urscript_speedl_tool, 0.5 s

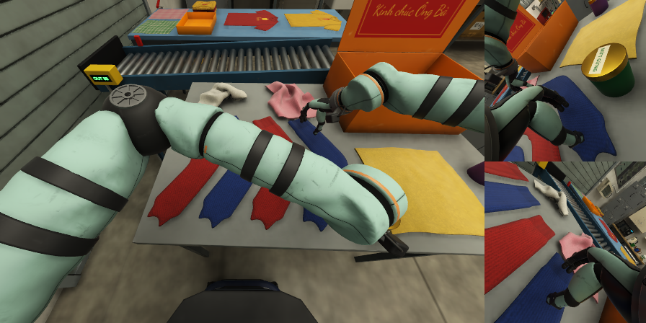R 216 365 395, 0 100 -1, -41 1 91, 50, tips 13 8 105, 18 71 106, 3 71 105. L 194 364 146, 0 100 -1, -51 -1 -86, 50, tips 13 -8 105, 18 -71 106, 3 -71 105. Base. Head 0 36. Camera 401, 0 82 57, 100 0 0

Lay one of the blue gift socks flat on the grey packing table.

speedl(in_tool([0.000, 0.001, 0.030, 0.00, 0.00, 0.00]), a=5) # right
rq_move(95) # right
set_thumb([0.000, 0.000, 0.000]) # right
set_index([0.000, 0.000, 0.000]) # right
set_middle([0.000, 0.000, 0.000]) # right
speedl(in_tool([0.002, 0.000, 0.022, 0.00, 0.00, 0.00]), a=5) # left
rq_move(96) # left
set_thumb([0.000, 0.000, 0.000]) # left
set_index([0.000, 0.000, 0.000]) # left
set_middle([0.000, 0.000, 0.000]) # left
set_base([0.000, 0.000, 0.000])
set_head([0.00, 0.00])
